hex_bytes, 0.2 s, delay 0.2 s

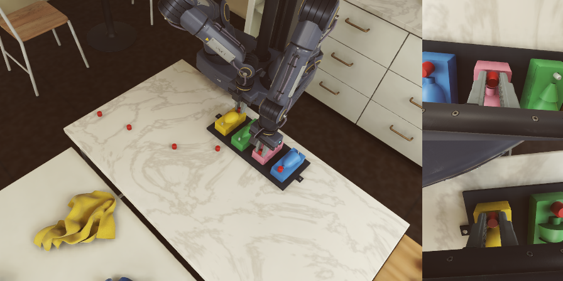R 172 1033 955, 0 100 0, 71 0 -71, 17. L 239 1033 751, 0 100 0, -71 0 71, 18. Base. Camera 1956, 4 79 61, 100 -5 0

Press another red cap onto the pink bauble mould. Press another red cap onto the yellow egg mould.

8038027F2803811803B6C8007FF8007F0808800B81800800800
